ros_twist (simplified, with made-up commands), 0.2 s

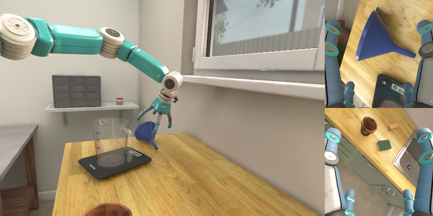R 379 -94 348, 32 72 -61, 88 -47 -11, 126, tips 0 -73 123, 72 0 123, 0 72 123, -72 0 123. L 221 725 116, -46 14 -87, 73 63 -28, 126, tips 0 73 123, 73 0 123, 0 -73 123, -74 0 122. Camera 691 -4 343, -50 85 -18, 86 51 3

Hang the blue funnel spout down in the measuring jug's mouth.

right_twist: {linear: {x: 0.000, y: 0.000, z: 0.000}, angular: {x: 0.00, y: 0.00, z: 0.00}}
right_gripper: {position: 0.126}
right_thumb: {thumb_x: 0.000, thumb_y: 0.000, thumb_z: 0.000}
right_index: {index_x: 0.000, index_y: 0.000, index_z: 0.000}
right_middle: {middle_x: 0.000, middle_y: 0.000, middle_z: 0.000}
right_ring: {ring_x: 0.000, ring_y: 0.000, ring_z: 0.000}
left_twist: {linear: {x: -0.069, y: 0.043, z: 0.055}, angular: {x: -0.26, y: -0.60, z: 0.31}}
left_gripper: {position: 0.126}
left_thumb: {thumb_x: 0.000, thumb_y: 0.000, thumb_z: 0.000}
left_index: {index_x: 0.000, index_y: 0.000, index_z: 0.000}
left_middle: {middle_x: 0.000, middle_y: 0.000, middle_z: 0.000}
left_ring: {ring_x: 0.000, ring_y: 0.000, ring_z: 0.000}
